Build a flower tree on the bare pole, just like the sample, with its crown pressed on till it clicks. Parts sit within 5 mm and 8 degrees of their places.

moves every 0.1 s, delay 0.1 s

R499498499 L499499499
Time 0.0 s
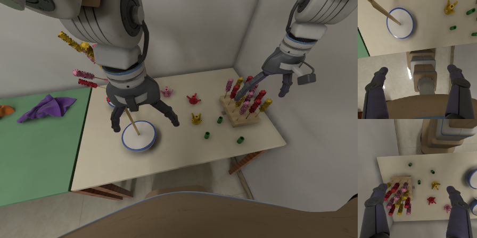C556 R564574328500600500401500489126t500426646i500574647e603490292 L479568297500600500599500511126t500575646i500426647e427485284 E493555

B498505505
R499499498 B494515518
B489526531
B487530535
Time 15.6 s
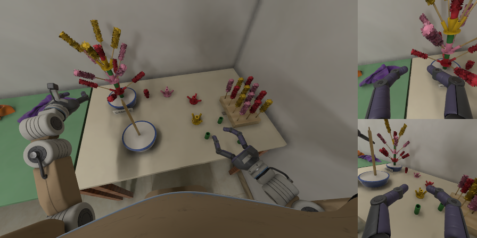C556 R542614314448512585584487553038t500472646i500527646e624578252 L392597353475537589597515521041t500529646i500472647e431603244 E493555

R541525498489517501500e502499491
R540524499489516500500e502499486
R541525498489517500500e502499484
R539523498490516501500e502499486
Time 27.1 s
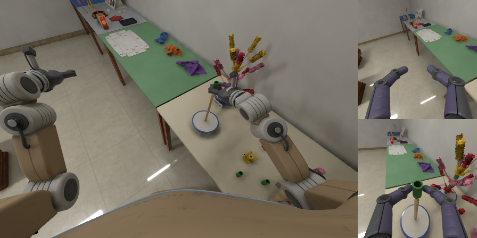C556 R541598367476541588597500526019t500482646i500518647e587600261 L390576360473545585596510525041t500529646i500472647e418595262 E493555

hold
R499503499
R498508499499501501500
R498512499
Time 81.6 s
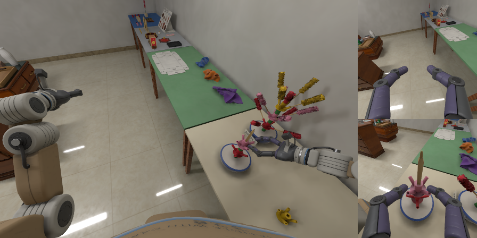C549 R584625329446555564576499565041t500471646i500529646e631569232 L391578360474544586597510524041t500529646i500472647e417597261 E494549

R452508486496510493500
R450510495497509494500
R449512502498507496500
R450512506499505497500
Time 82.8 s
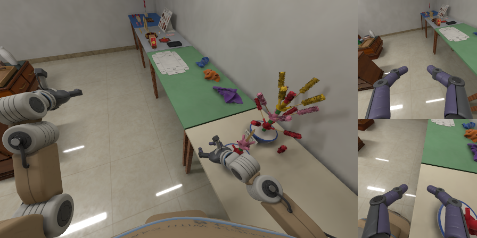C549 R531638333470566569589493546041t500471646i500529646e586604236 L392577360474544586597510524041t500529646i500472647e418597261 E494549

hold
hold
hold
R500499499
B498502498
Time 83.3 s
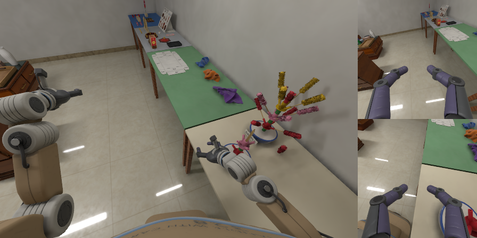C549 R530638333470566569589493545041t500471646i500529646e585605236 L392577360474544586597510524041t500529646i500472647e418597261 E494549

B493509491
B486518482
B479527472
B473534465
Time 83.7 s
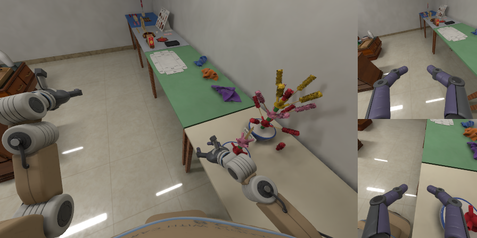C549 R529638333470566569589494545041t500471646i500529646e584604235 L391577359474544586597510524041t500529646i500472647e417597260 E494549

B469539460
B467542457
B467543456
B468540459
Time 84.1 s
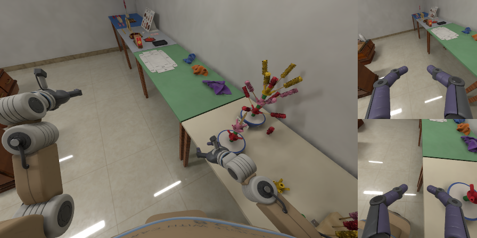C549 R530638333470566569589493545041t500471646i500529646e585605236 L392577360474544586597510524041t500529646i500472647e418597261 E494549

B471535464
B477528471
B484521479
B491511489
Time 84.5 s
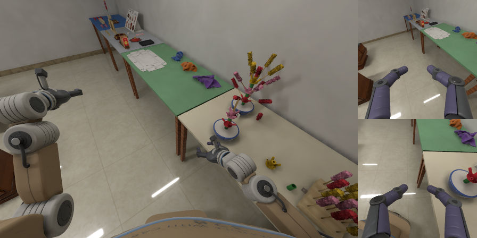C549 R530638334470566569589493545041t500471646i500529646e585605237 L392577361474544586597510524041t500529646i500472647e418597262 E494549

hold
hold
hold
hold
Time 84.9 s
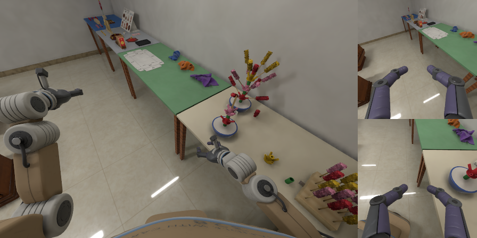C549 R530638334470566569589493545041t500471646i500529646e585605237 L392577361474544586597510524041t500529646i500472647e417597261 E494549

hold
hold
hold
hold
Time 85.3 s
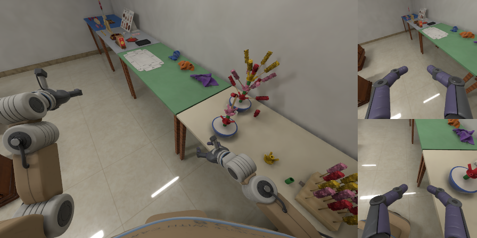C549 R530638333470566569589493545041t500471646i500529646e585605236 L392577360474544586597510524041t500529646i500472647e418597261 E494549

R511501499500504500500t500501500i500499500
R523504498500509501500t500504499i500494499
R533506498500514501500t500500501i500500501
R539507498500516501500t500503499i500495499
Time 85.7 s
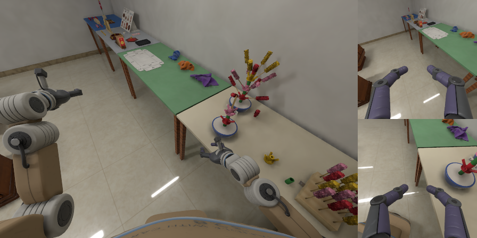C549 R536640333475566571593494537037t500473645i500526646e586604234 L392577360474544586597510524041t500529646i500472647e418597261 E494549

R544509498499518501500t500499501i500502501
R546509497499519501500i500501500
R545509496500519500500e499498490
R546509495500519500500e499499492
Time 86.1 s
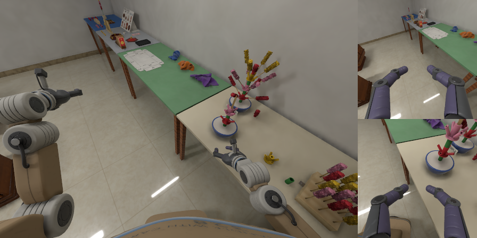C549 R555644332493566574599496512038t500472646i500527647e586603228 L392577360474544586597510524041t500529646i500472647e418597261 E494549

R546509494499520501500e497499493
R546509492499520501500e495500494
R545509490500519500500e495500494
R544509489500519500500e495500495
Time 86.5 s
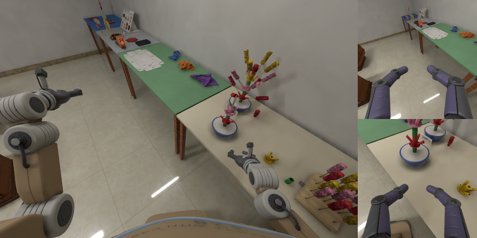C549 R575648330513567573599498485038t500472646i500527647e586602224 L392577360474544586597510524041t500529646i500472647e418597261 E494549

R545509487500520501500e495500496
R544509485499520501500e495500497
R543509483499519501500e496500497
R543509481499519501500e496500498
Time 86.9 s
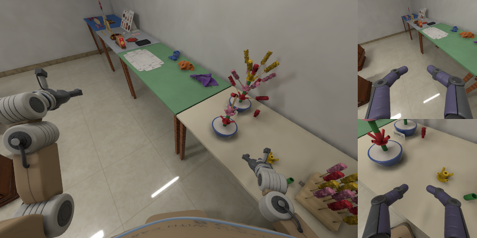C549 R594652324532568566590499457039t500472646i500527647e585602221 L392577360474544586597510524041t500529646i500472647e418597261 E494549

R542509479499519501500e497501498
R543509477499519500500e498501499
R543509475500519500500e498500499
R542509474500520501500e499500500
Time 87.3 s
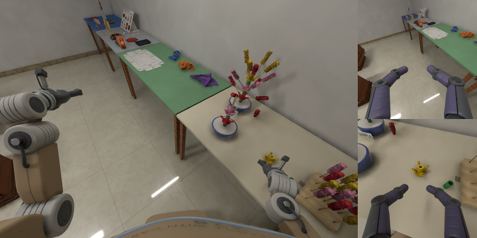C549 R613657315548569554576499435039t500472646i500527647e584602220 L392577360474544586597510524041t500529646i500472647e418597261 E494549

R540509475499519501500
R536507478499516501500
R530505482500513500500
R523504485500511500500
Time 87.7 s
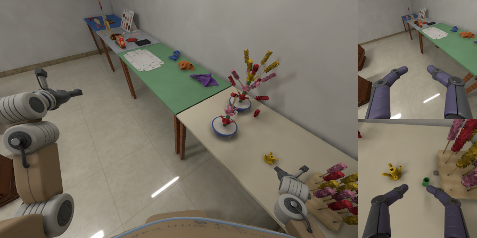C549 R629661305558570540557500418039t500472646i500527647e584602219 L392577360474544586597510524041t500529646i500472647e418597261 E494549

R513502492
R504500497
hold
hold
R505509502t500503499i500497499
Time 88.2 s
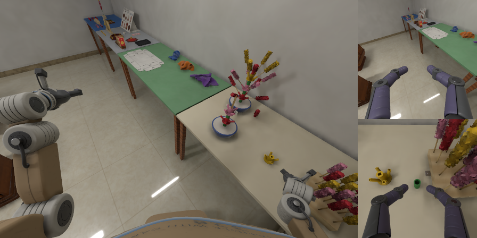C549 R634662302561570536550500414039t500472646i500527647e584602220 L392577360474544586597510524041t500529646i500472647e418597261 E494549

R510520505499501500500t500507498i500492498
R512525506t500503499i500497499
R513526506t500505499i500494499
R512524505t500503501i500498501e506501516
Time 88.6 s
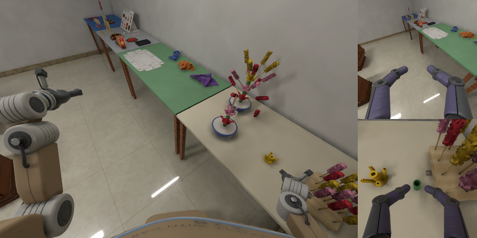C549 R637669304562571535549499413029t500477645i500522645e584603225 L392577360474544586597510524041t500529646i500472647e418597261 E494549

R509520504
R505511502t500503501i500498501
Rt500500501i500500501
R500499499t500503499i500496499
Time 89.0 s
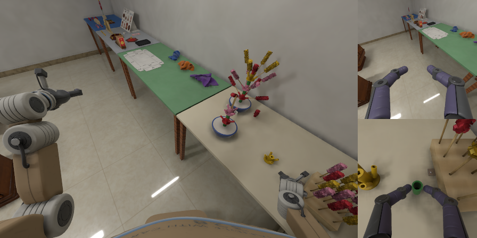C549 R641678306562571535550499413024t500480646i500520646e585604231 L392577360474544586597510524041t500529646i500472647e417597261 E494549

Rt500501500i500498500
Rt500504499i500496499
R500497499t500506498i500492498
R500489499t500509497i500488496
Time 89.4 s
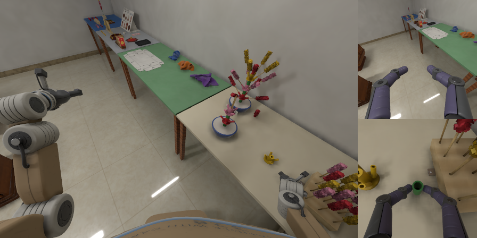C549 R641678306562571535550499413020t500482646i500518646e586604231 L392577360474544586597510524041t500529646i500472647e418597261 E494549

R499479500t500507497i500489496
R495470507501497500500t500507498i500490497
R491465515501494500500t500506498i500492497
R487463524501490499500t500505499e510497497
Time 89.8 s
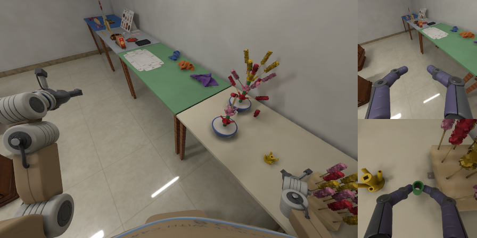C549 R641671307561571536551500414017t500484645i500517646e586603228 L392577360474544586597510524041t500529646i500472647e417597261 E494549

R483464530501487499500t500504499i500493498e512497502
R481465534502486499500i500494498e512497506
R480465536502486500500t500504499i500495499
R480467535502485500500t500503499i500496499
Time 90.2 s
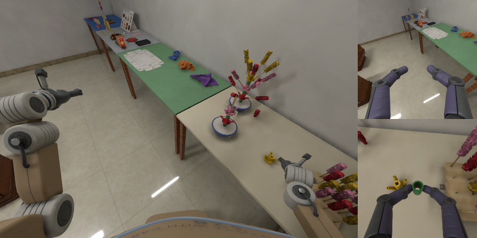C549 R634656319555569547565501424017t500483646i500517646e591602228 L392577360474544586597510524041t500529646i500472647e417597261 E494549

R480466535502485500500t500502499i500497499
R481466534502486499500i500498499
R481466535502486499500t500501500e506500519
R480466535502486500500e503500523
